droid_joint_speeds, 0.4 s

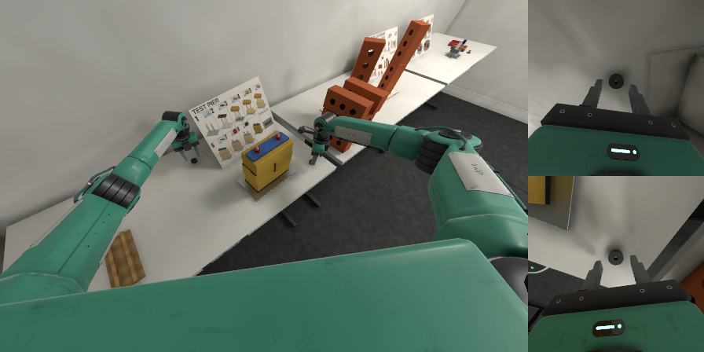R joints 72 41 -94 71 -98 71 -35, 684 -333 41, 0 0 -100, 92 -40 0, 52. L joints 60 17 -50 43 -131 87 38, 773 269 45, 0 0 -100, 37 -93 0, 50. Torso joints 639. Base. Camera 130 -10 691, 59 -8 -80, -13 -99 0

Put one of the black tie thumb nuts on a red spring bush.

[-0.07, -0.05, -0.01, -0.10, -0.02, -0.08, -0.03, 0.52, 0.00, 0.00, 0.00, 0.01, 0.00, 0.00, 0.00, 0.54, 0.000, 0.000, 0.000, 0.000]
